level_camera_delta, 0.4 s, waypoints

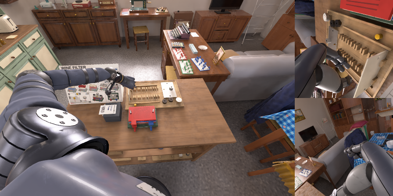R 575 217 -39, -17 48 86, 93 -22 30, 96, tips 15 -12 123, 21 106 124, 4 106 125, -13 107 122, -28 104 102. L -129 609 605, -10 77 63, -94 -28 19, 15, tips 15 -32 124, 24 -62 125, 7 -62 125, -10 -40 66, -21 -39 60. Base. Head 35 51. Camera 783, 0 77 63, 100 0 0

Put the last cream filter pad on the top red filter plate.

R500500500 L483517553479471474501t500500500i500500500m500500500r500500499l500500500 B500500500
